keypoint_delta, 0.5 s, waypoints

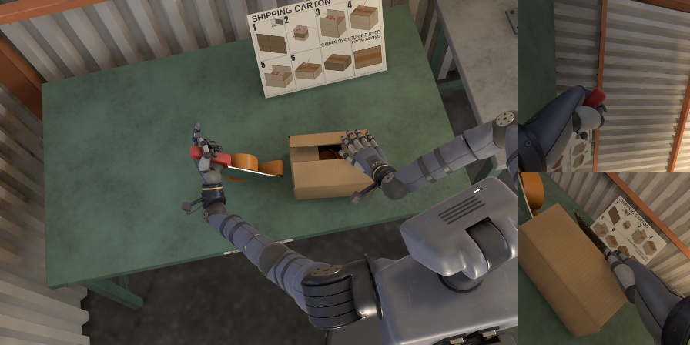R 113 1561 637, -9 98 20, -40 -22 89, 30, tips 56 104 74, 27 144 96, 4 153 102, -18 144 98, -40 123 85. L -308 1408 687, 45 -68 58, 65 -20 -73, 0, tips 26 -76 93, 27 -103 125, 6 -33 74, -9 -31 66, -19 -25 87. Base. Camera 1674, -11 92 37, 99 12 0

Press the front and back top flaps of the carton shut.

R507549483480495540479472542t500500500i500498502m500499501r500500500 L500499500500500501500500501t500490491i501505501m500501499r500500500l502502498 B500500500
